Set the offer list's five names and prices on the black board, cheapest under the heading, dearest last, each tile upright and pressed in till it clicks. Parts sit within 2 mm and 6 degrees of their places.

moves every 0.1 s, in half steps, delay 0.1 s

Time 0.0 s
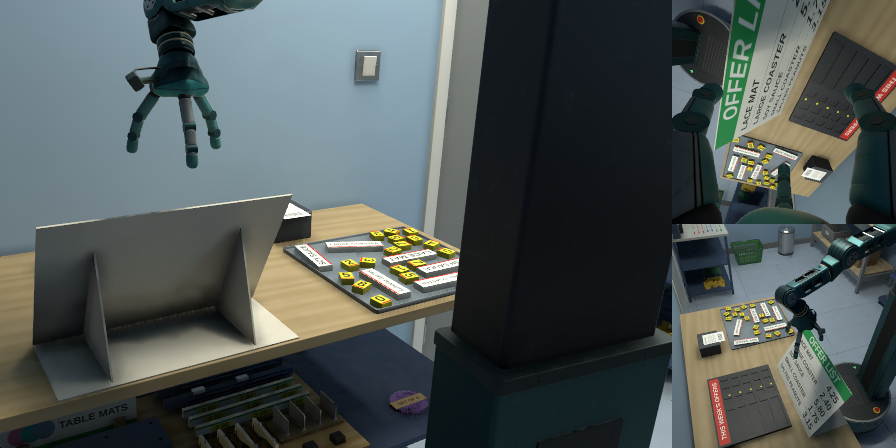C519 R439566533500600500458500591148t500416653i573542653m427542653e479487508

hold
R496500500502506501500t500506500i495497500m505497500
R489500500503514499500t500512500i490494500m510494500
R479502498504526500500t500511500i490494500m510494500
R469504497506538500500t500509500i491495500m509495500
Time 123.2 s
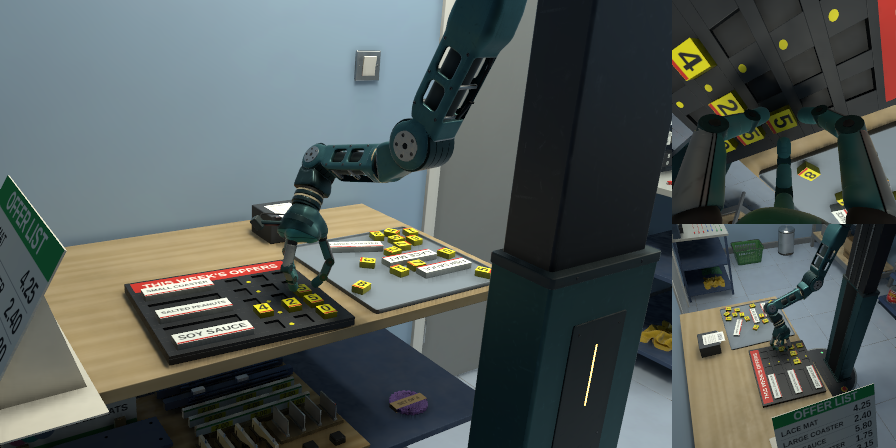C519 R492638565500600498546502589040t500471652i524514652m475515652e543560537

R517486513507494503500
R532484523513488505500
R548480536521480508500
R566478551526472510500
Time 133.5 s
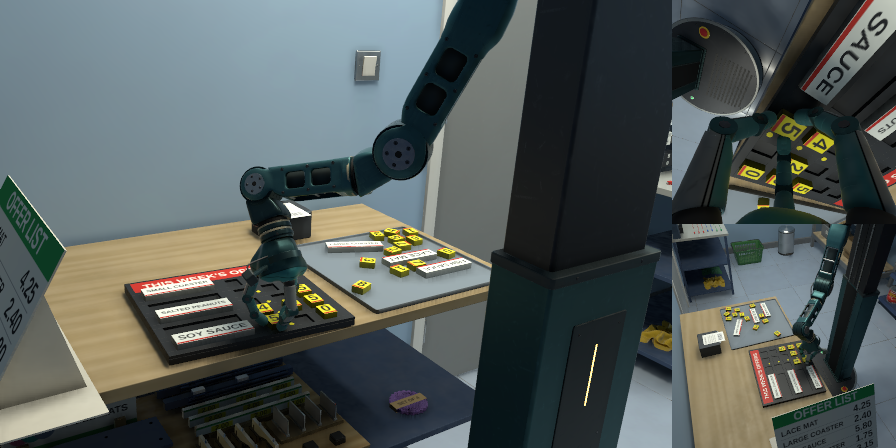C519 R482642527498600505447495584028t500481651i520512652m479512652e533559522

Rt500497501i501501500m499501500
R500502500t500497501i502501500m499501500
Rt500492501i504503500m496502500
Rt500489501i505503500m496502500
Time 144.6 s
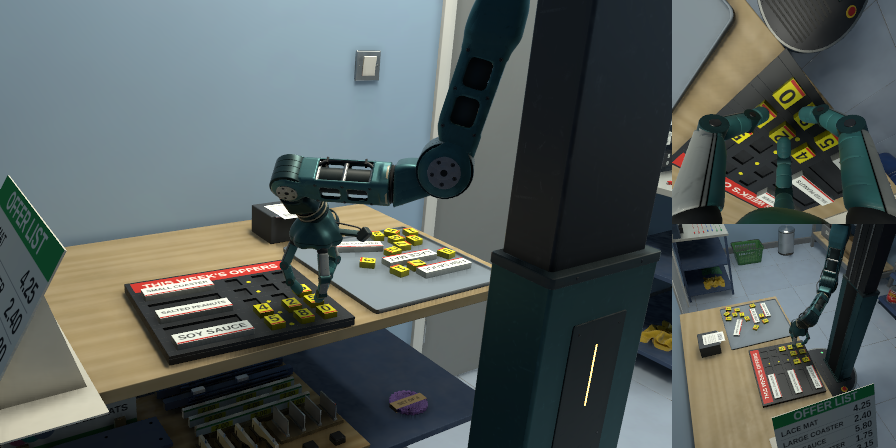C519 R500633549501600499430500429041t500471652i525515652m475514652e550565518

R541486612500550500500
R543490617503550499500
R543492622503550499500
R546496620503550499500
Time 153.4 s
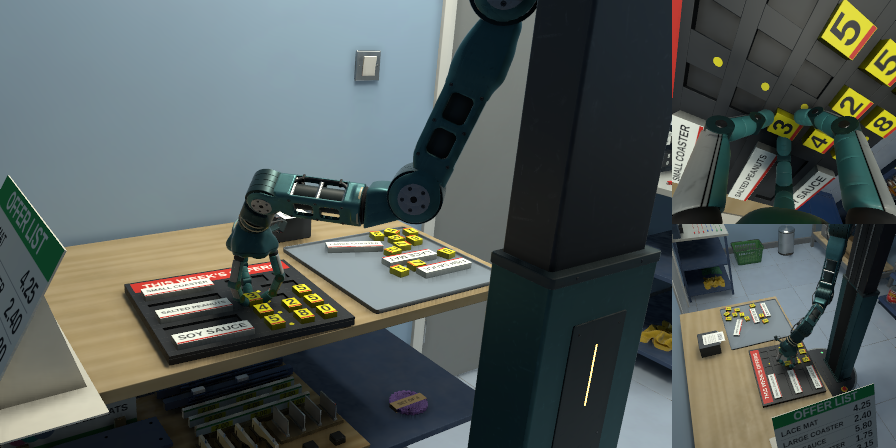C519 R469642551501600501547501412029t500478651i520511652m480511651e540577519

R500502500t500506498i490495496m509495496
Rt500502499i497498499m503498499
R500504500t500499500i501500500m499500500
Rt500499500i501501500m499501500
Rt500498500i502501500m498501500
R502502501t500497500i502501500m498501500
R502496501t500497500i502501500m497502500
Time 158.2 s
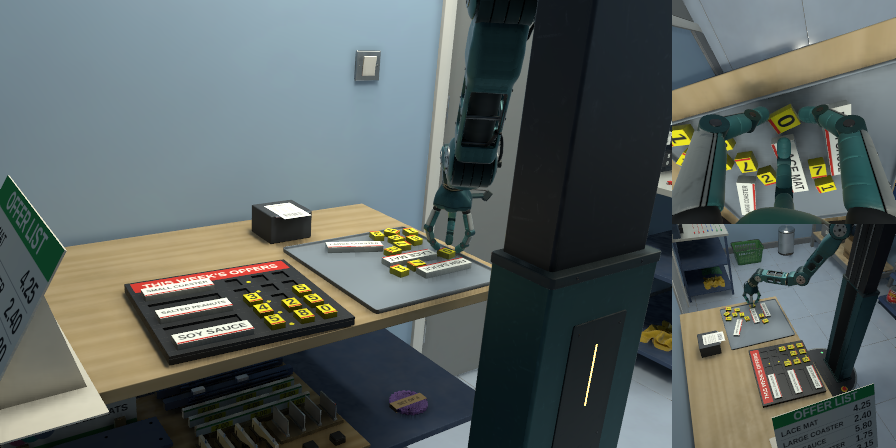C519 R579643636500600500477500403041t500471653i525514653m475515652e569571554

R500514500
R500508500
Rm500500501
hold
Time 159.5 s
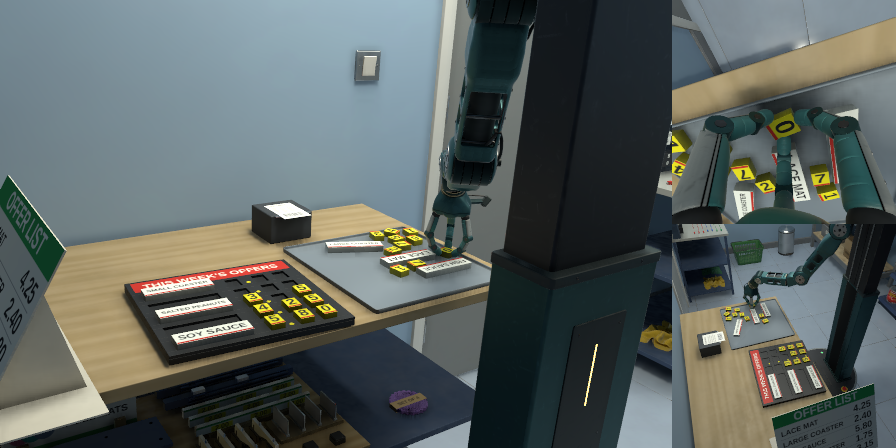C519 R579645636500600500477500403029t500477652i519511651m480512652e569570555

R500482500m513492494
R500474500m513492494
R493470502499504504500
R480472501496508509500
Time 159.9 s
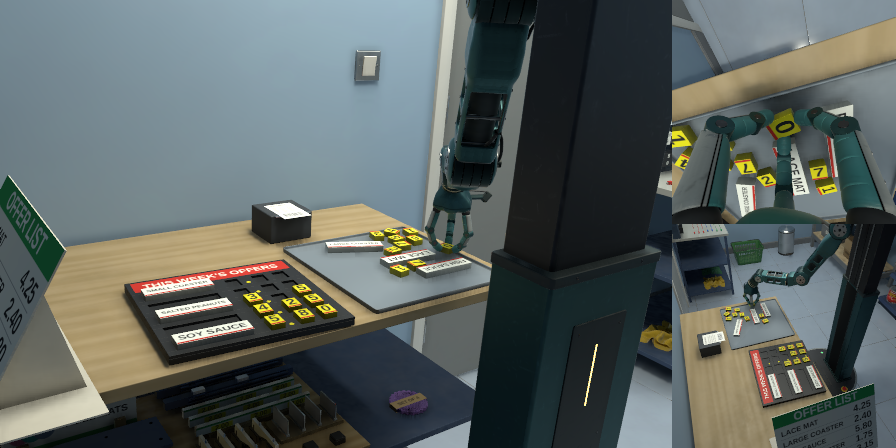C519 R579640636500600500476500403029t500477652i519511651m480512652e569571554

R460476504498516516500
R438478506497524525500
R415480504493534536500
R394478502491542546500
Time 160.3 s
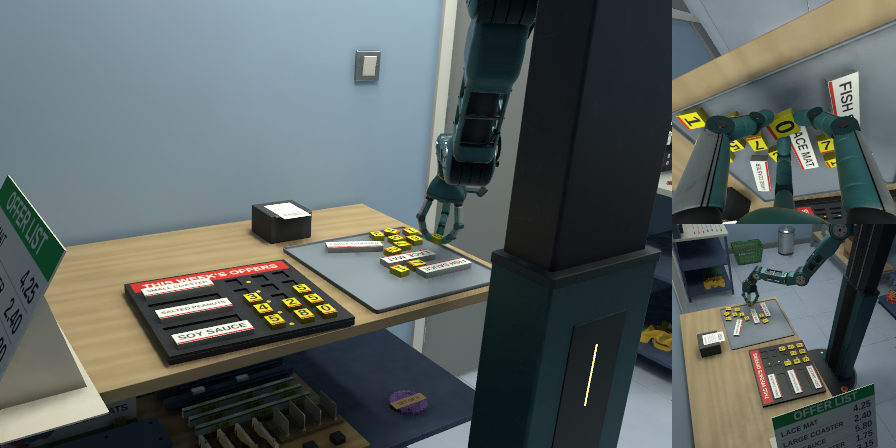C519 R568635637485599499463494407029t500477652i519511651m480512652e567570555

R382482500488550553500
R375484495486558559500
R375486491481562561500i490493495m512491494
R378488488477564560500i490493495m512491494
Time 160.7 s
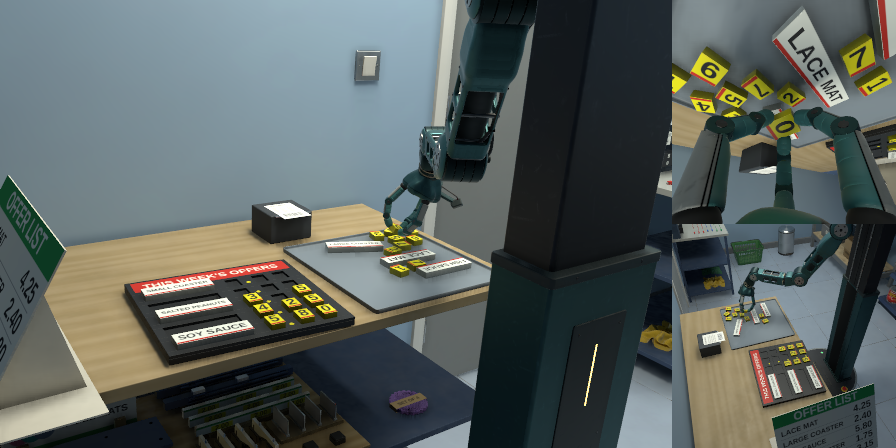C519 R541631636447585505438466429029t500477652i519511651m480512652e563570555

R383486487472564556500i490493496m512491494
R390484486467564552500i490493496m512491494
R394484485461566547500i490493496m512491494
R400486481456566543500i490492495m512491494
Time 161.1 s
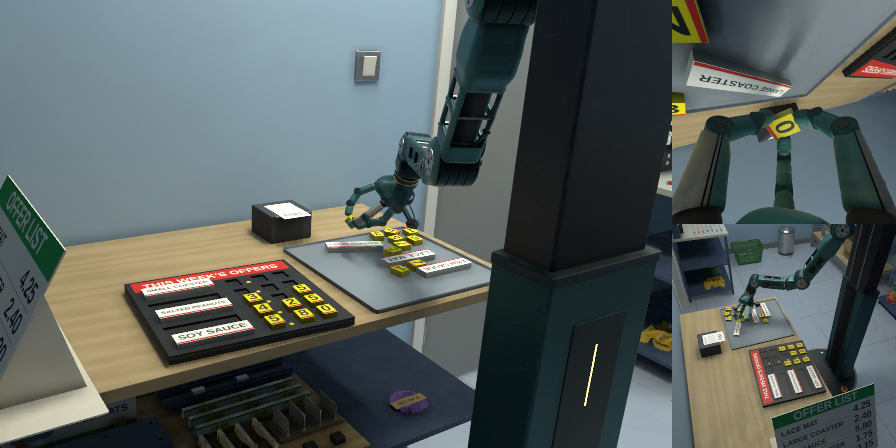C519 R515627634423560522436428473029t500477652i519511652m480512652e558571552

R408488478451566539500i490492495m512491494
R418492475449564532500i490492495m512491494
R428500470445564526500i490492495m512491494
R435508462441566520500i490492495m512490494
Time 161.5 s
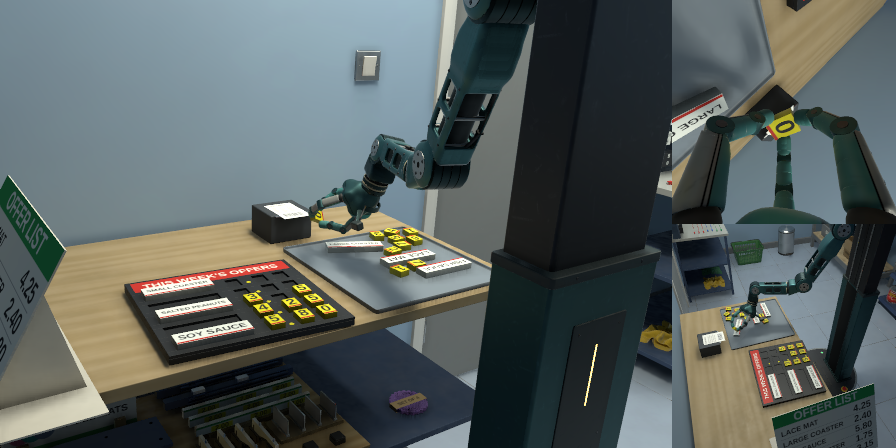C519 R495625630424551540458414530028t500477652i519511652m480512652e552572550

R444512455440564511500i490492495m512490494
R454512448438564504500i491492495m512490494
R463510439436562499500i491492495m512490494
R474510428435560492500i491492495m512490494
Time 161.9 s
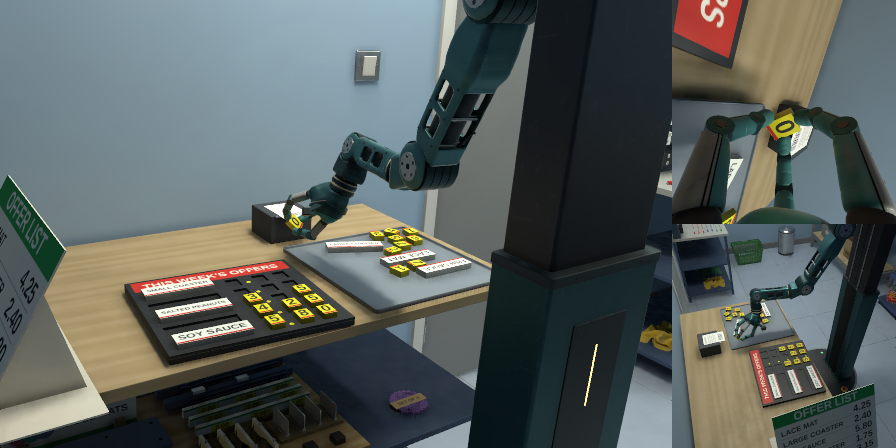C519 R484628620442566548492437577028t500477652i519511652m480512652e546572548

R485512417436558482500i491492495m512490494
R495514408438556472500i491492495m512490494
R504514401442552467500i491492495m512490494
R509516398448546467500i491492495m512490494
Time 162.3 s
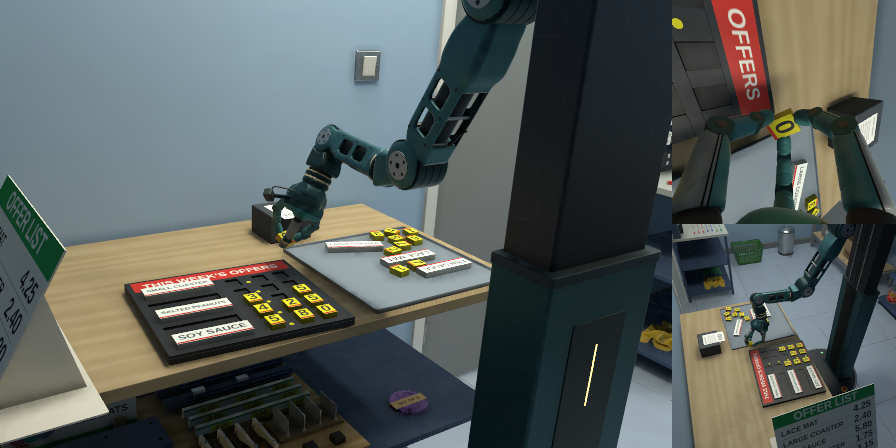C519 R482631600471591529524477594028t500477652i519511652m480512652e541571546

R512518408458540471500i491492495m512490493
R515516422467532474500i491492495m511490493
R512516440477524483500i491492495m511489494
R509516461485516488500i491492495m511490494
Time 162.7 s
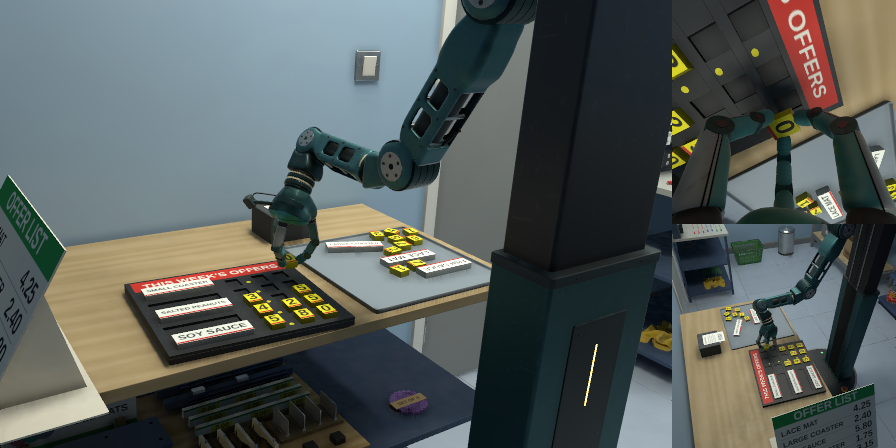C519 R485635581496600506547497588028t500477652i519511652m480512652e539571543

R507516477491508495500i491492495m511490494
R504516491t500510496i491492495m511489494
R501516498498500499500i491492495m511489494
R499510502i492492495m511489494
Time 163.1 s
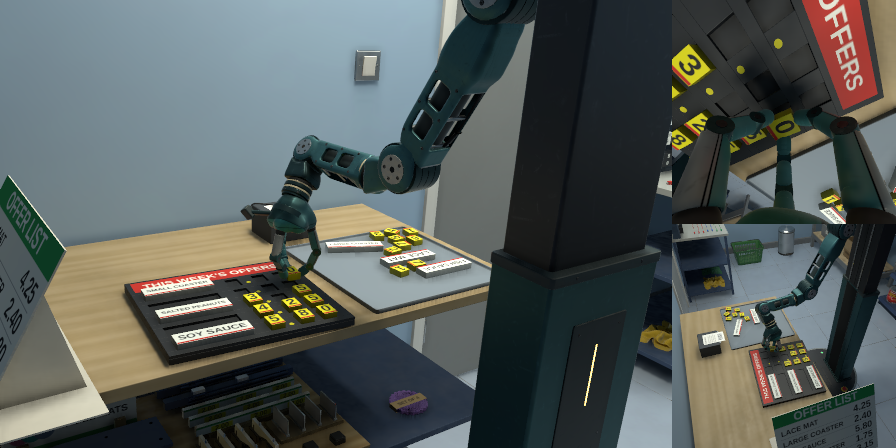C519 R486638576500600500552500585028t500477652i519511652m480512652e539571543

R499506502500500500500i492491495m511489494
Ri492491496m511489494
R500502500i492491496m511489494
Ri492491496m511489494
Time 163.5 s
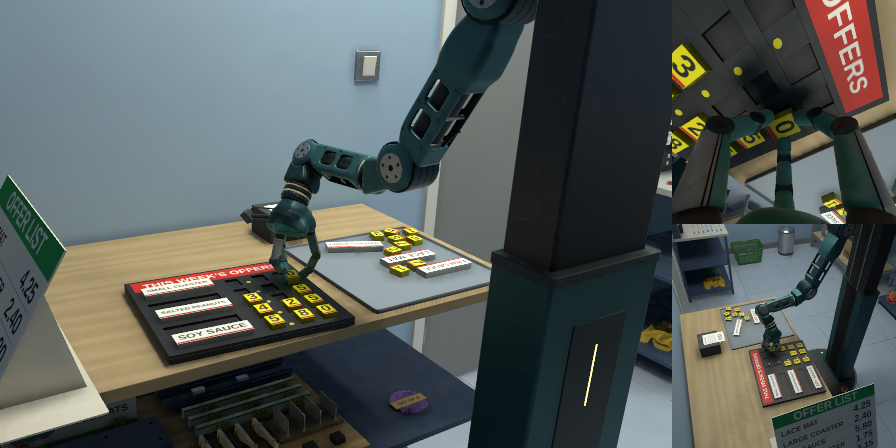C519 R486640576500600500552500585028t500477652i519511652m480512652e538571543

Ri492491495m511489494
Ri492491495m511489494
Ri492491495m511489494
R500500500502498501500i492491495m511489494
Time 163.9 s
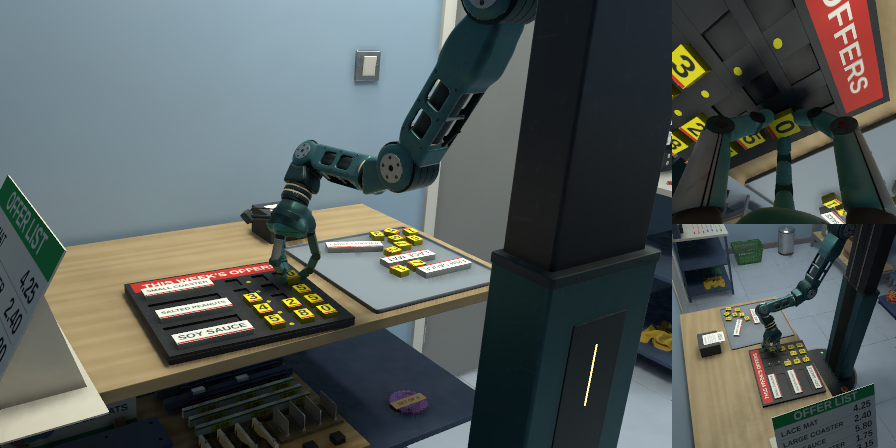C519 R486640576500600500552500586028t500477652i519511652m480512652e538571543

R501504498503492503500i492491495m510489494
R501506496503490503500i492491496m510489494
R501506498t500511495i492491496m510489494
R498506499i492491496m510489494
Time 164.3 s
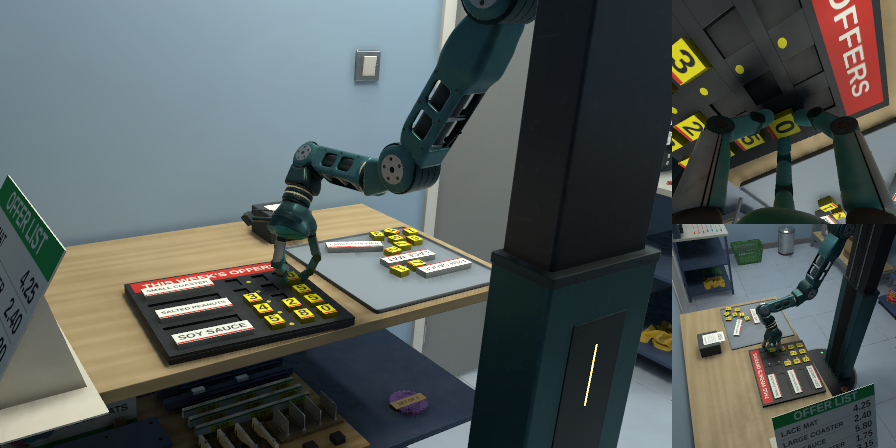C519 R486641576499600502548499588028t500477652i519511652m480512652e539572542

R498506499i492491495m510489494
R500504500i492491495m510489494
Ri492491496m510489494
Ri493491496m511489494
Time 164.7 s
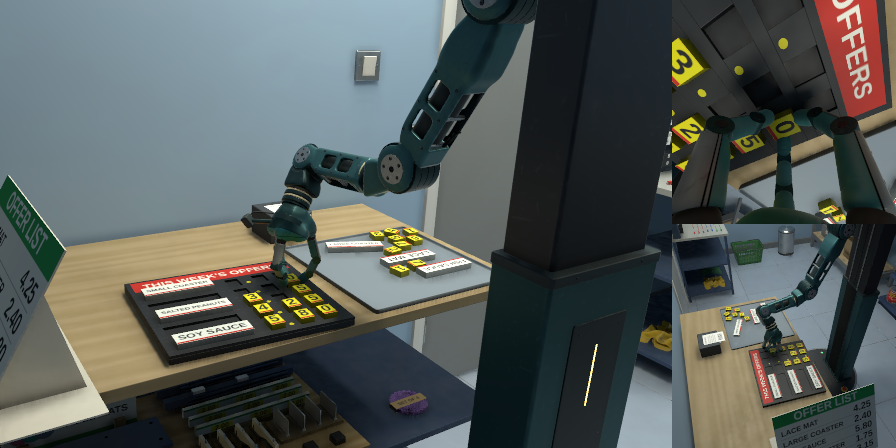C519 R486642576499600502548499588028t500478652i519511651m480512652e539571542

R500500500i493491496m510489494
Ri492491496m510489494
Rt500505498i496495498m505494497
R500502500t500499500i499500500m501500500
R500504500i501500500m499500500
Rt500499500i502501500m499501500
Rt500499500i502501500m498501500
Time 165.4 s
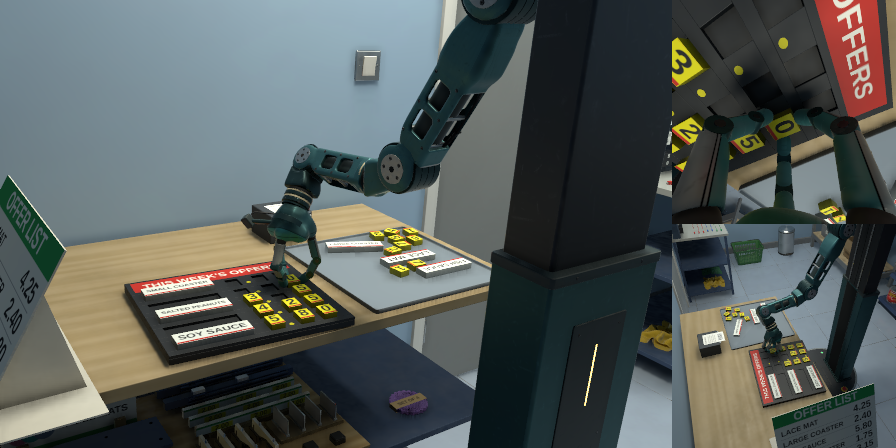C519 R486642576498600502548499588031t500476652i520512652m479512652e539571542

Rt500498500i502501500m497502500
R500496500t500497500i502501500m497502500
R500490500t500497500
R500486500i502501500
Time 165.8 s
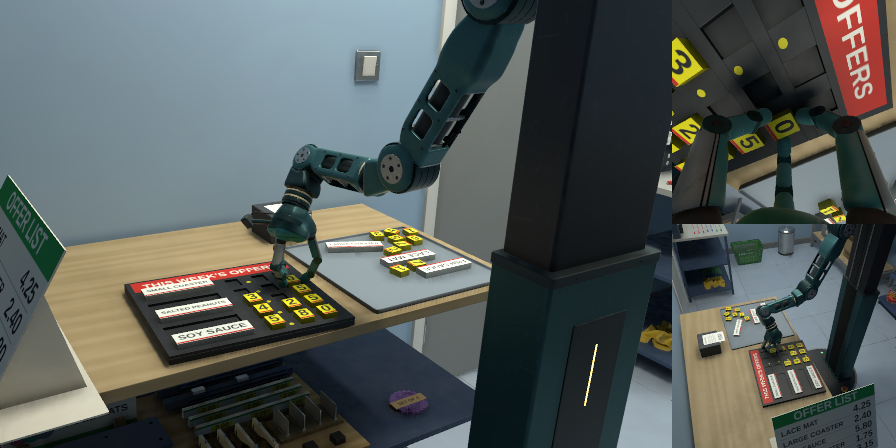C519 R486641576499600502548499588037t500473652i522513652m476514652e539572542

R500484500t500499500i502501500
R500484500t500499500i502501500
R500486500t500499501m499500501
R504486506500502500500
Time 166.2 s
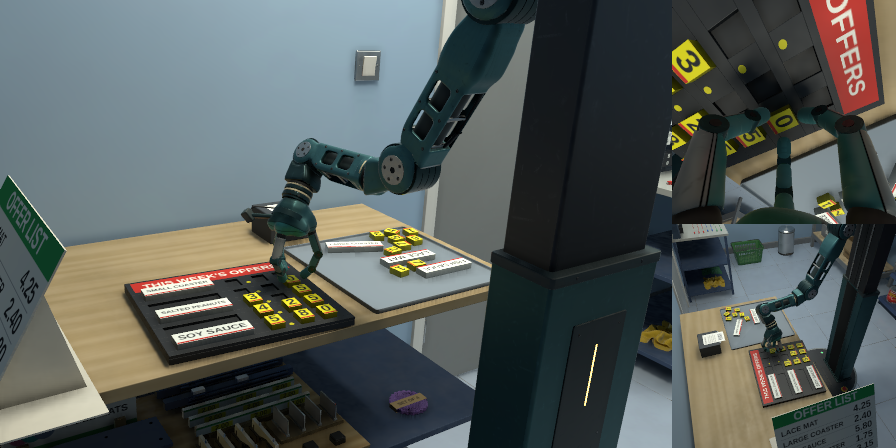C519 R486638576498600502548499588040t500472652i524514652m475514652e539572542

R511486515498508499500i501501500
R523486530498518499500
R534484545499528497500
R550484560499538497500
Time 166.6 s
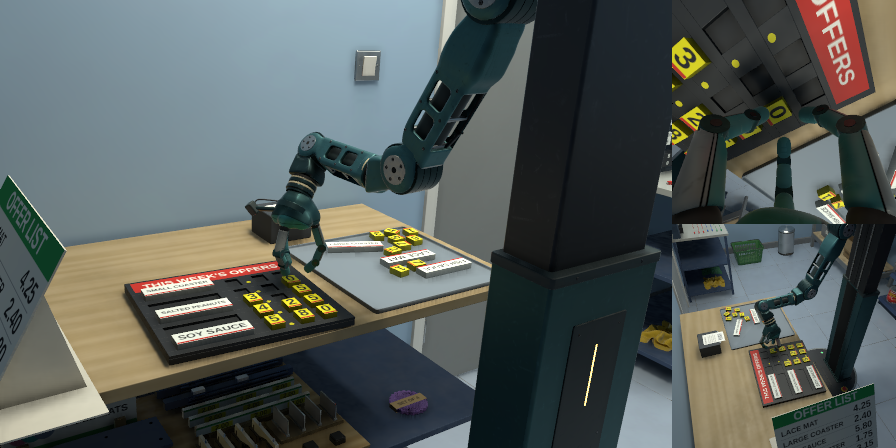C519 R489635580499600501556500583042t500471653i525515652m475515653e542572544

R561482575498546499500
R571484583500552500500
R575486589503556499500
R579490590501560498500
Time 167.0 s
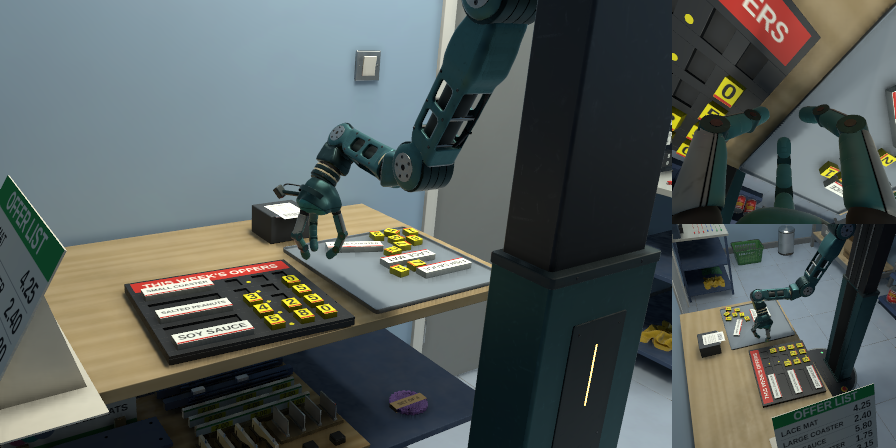C519 R503631597500600500581500558042t500471653i525515652m475515653e549572548

R581494591500562500500
R583496590502562501500
R585494590501560498500
R586492589501560498500
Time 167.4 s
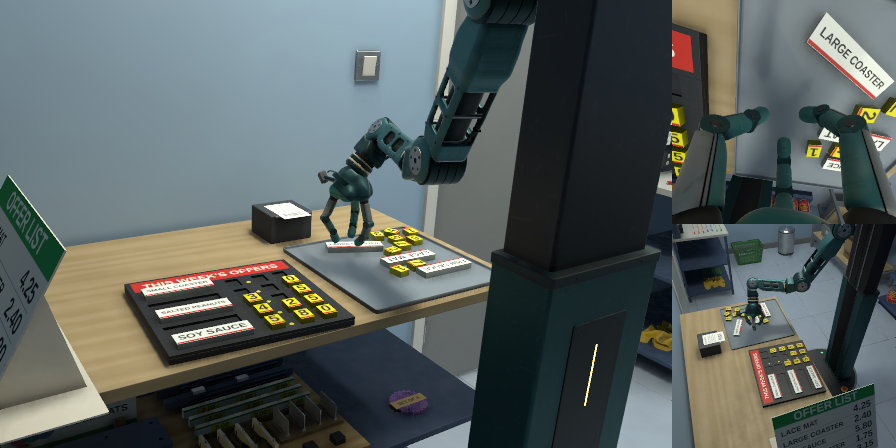C519 R522630616500600500599500515042t500471653i525515652m475515653e556569556

R585488586501560498500
R583486581501556498500
R575486574501550498500
R566488562502544501500
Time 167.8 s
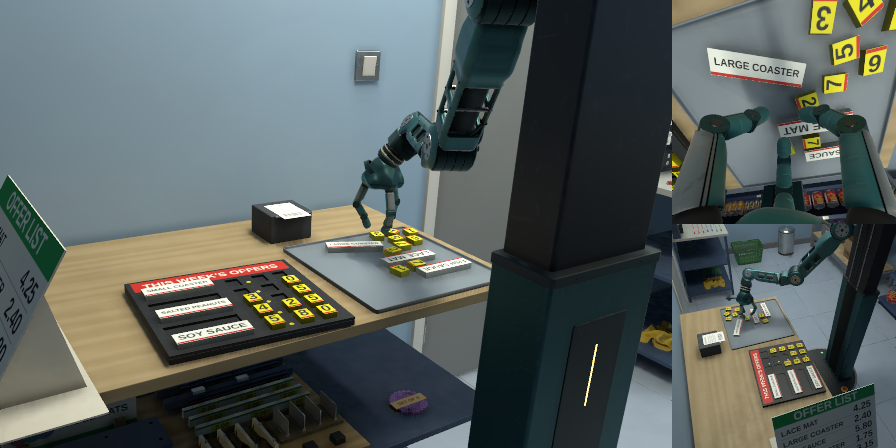C519 R540628634501600499596499472042t500471653i525515652m475515653e562564565

R554490549502536501500
R540492537503528499500
R527492525503520499500
R515496512501510498500
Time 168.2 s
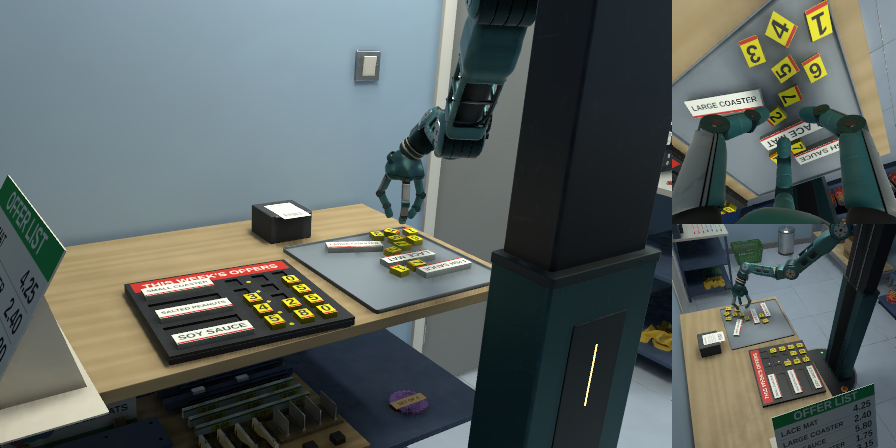C519 R551625644500600500586500449042t500471653i525515652m475515653e566560569

hold
R500500500500500500500
hold
R500500500
R500504500
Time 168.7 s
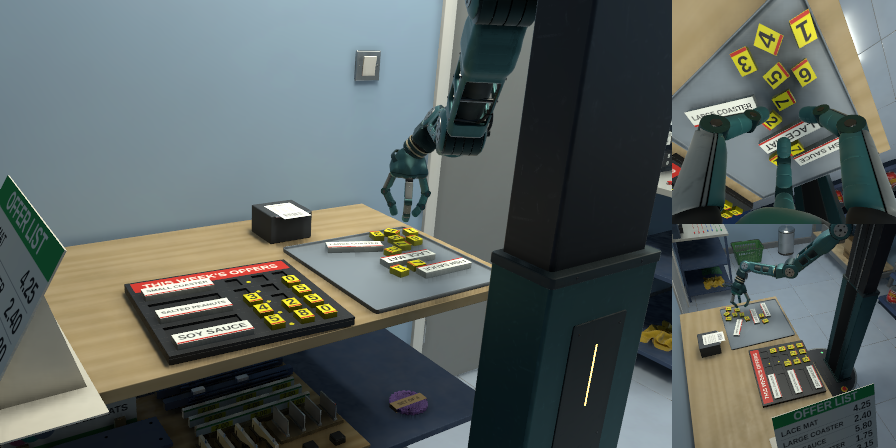C519 R552625645500600500584500446042t500471653i525515652m475515653e566560570

R500518500e500518500
R500534500e501538498
R500546500e501546498
R499550502e500544500
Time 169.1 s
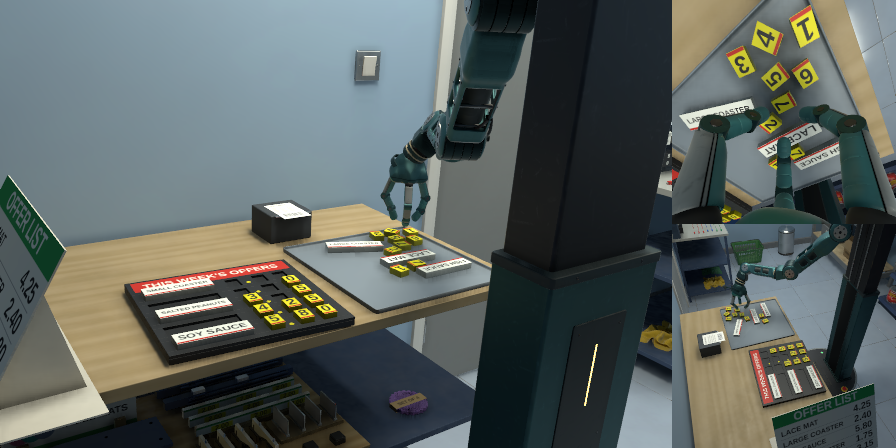C519 R552630645500600500584500446042t500471653i525515652m475515653e566566570

R500548500e500544500
R500538500e499546497
R500522500e499532497
hold
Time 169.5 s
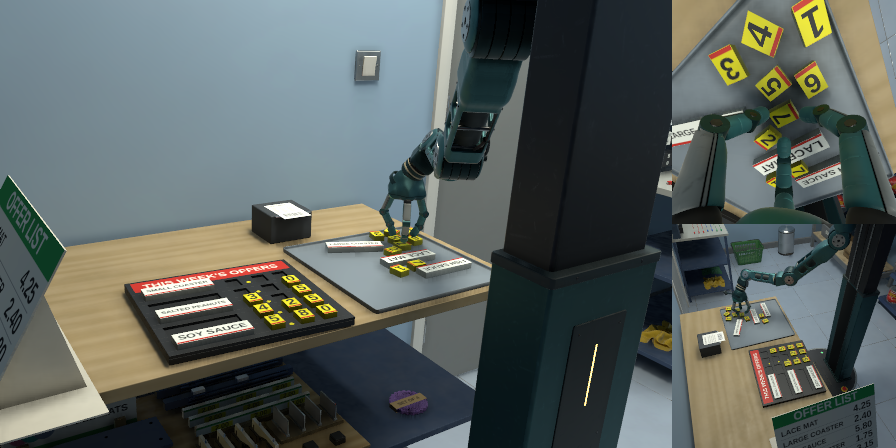C519 R552640645500600500584500446042t500471653i525515652m475515653e566575570

hold
hold
hold
R499512497
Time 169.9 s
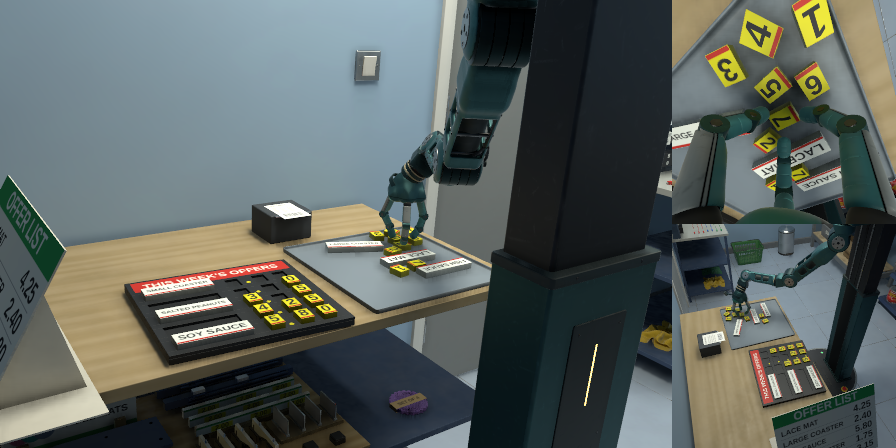C519 R552640645500600500584500446042t500471653i525515652m475515653e566575570

R499524497
R499524497502502501500
R500514500
R500508500500500500500
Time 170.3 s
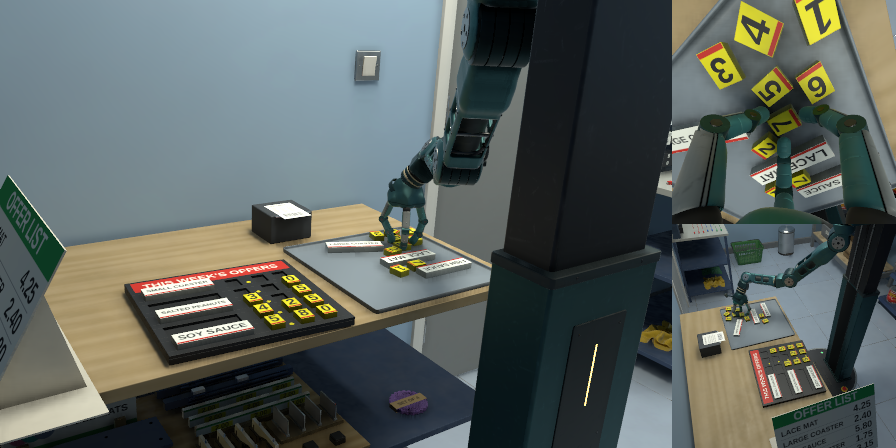C519 R552644644500600500584500446042t500471653i525515652m475515653e566575570

hold
hold
Rt500504500i498499501m503498500
Rt500506500i494496501m508495500
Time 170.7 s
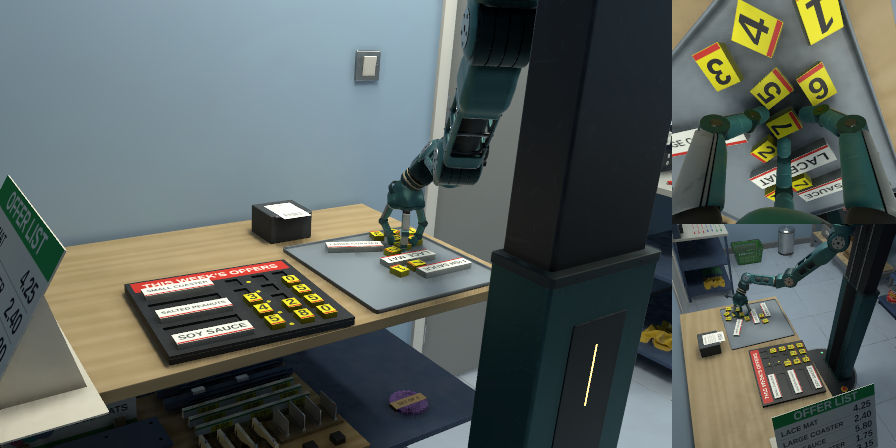C519 R552645645500600500584500446041t500472653i525515652m475514653e566575570

Rt500506500i491495500m505497500
Rt500506500i495497500m505497500
Rt500504499i496498498m504497498
Rt500507497i493496496m510494495
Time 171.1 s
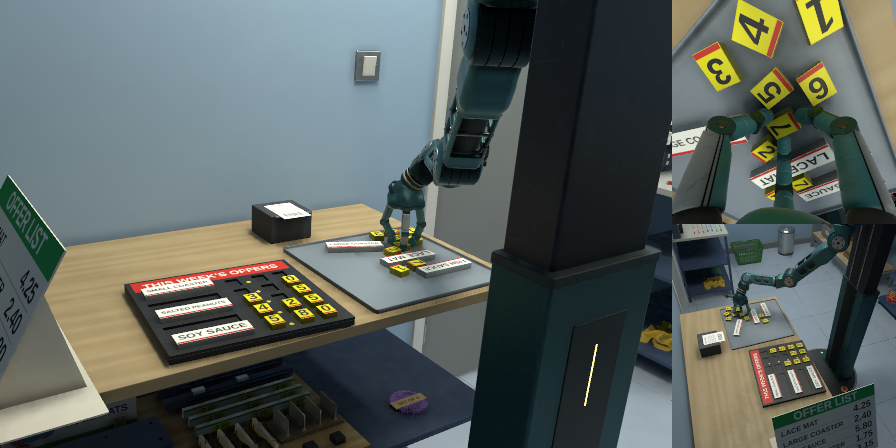C519 R552645645500600500584500446031t500477654i521512653m479512654e566575570

Rt500511494i487493493m515491492
hold
Rt500511495
R500494500
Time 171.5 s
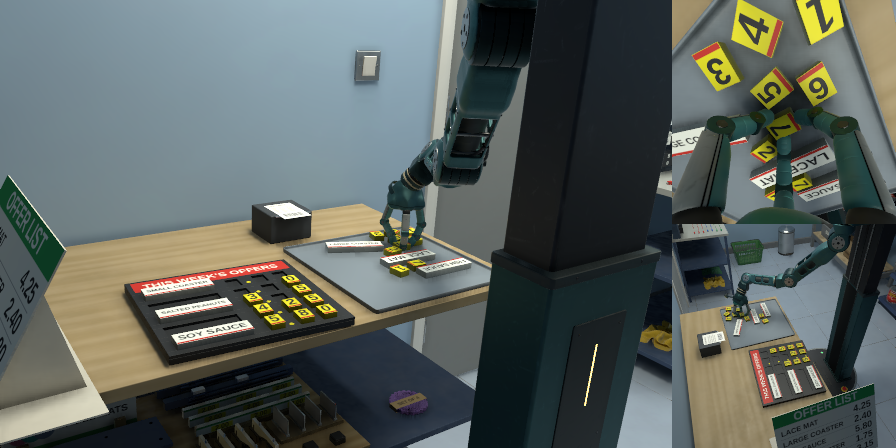C519 R552645645500600500584500446029t500477652i519511652m480511652e566575570

R500486500m514491493
R500478500m514491493
R500472500500498500500
R492470499503492497500
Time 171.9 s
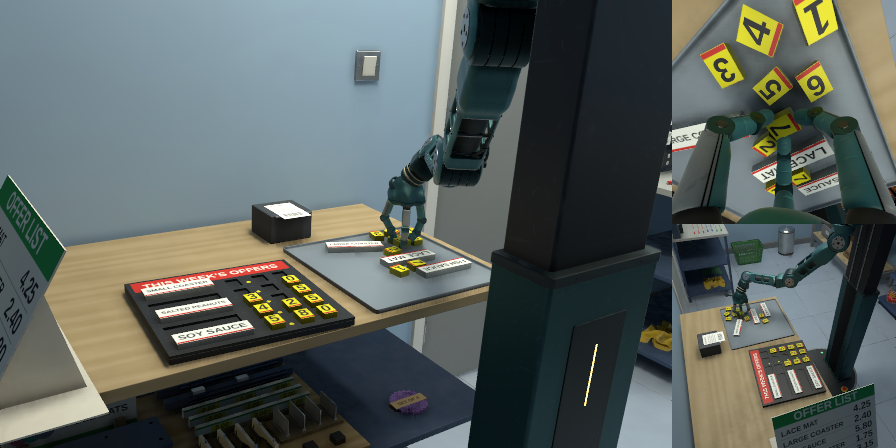C519 R552640645500600500584500446029t500477652i519511652m480511652e566575569

R483474500505482493500
R468478500508468490500
R454480502511454487500
R440482501515440482500m514491493
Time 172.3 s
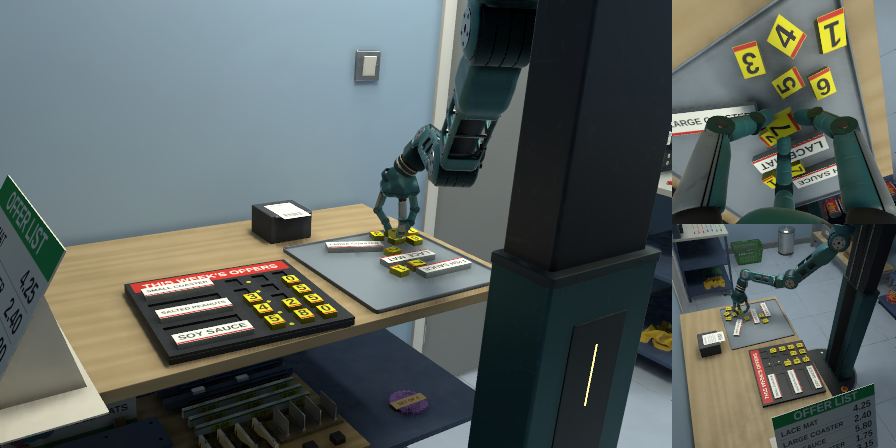C519 R546635645506600507594496467029t500477652i519511652m480511652e562575569

R432480500521430480500m514491493
R424480497522422476500m514490493
R422484491523420474500m514490493
R423486490523418474500m513490493
